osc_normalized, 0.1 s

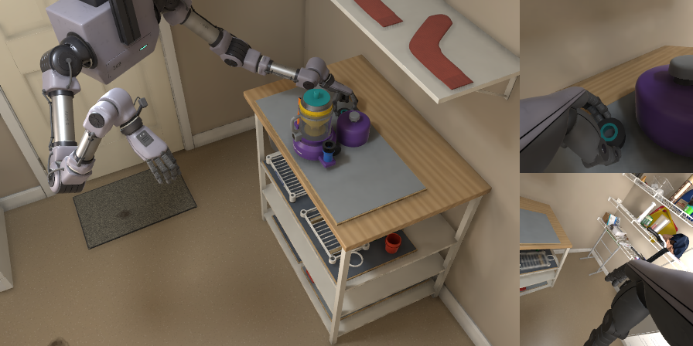R 449 -260 365, 0 0 -100, 100 0 0, 96, tips 15 -12 123, 26 105 124, 5 106 125, -16 106 122, -40 102 103. L 606 571 30, 29 -24 -93, -64 -77 0, 49, tips 15 -15 124, 23 -78 125, 5 -79 125, -11 -40 60, -27 -38 55. Base. Camera 1317 -869 1464, -42 51 -75, 80 59 -4

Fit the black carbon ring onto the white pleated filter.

[0.000, 0.000, 0.000, 0.000, 0.000, 0.000, -1.00, 0.000, 0.000, 0.000, 0.000, 0.000, 0.000, 0.000, 0.000, 0.000, 0.000, 0.000, 0.000, 0.000, 0.000, 0.000, 0.000, -0.001, 0.005, 0.000, 0.000, 0.000, 0.29, 0.000, 0.000, 0.000, 0.000, 0.000, 0.000, 0.000, 0.000, 0.000, 0.000, -0.004, -0.006, 0.000, -0.003, -0.010, 0.000, 0.000, 0.000]
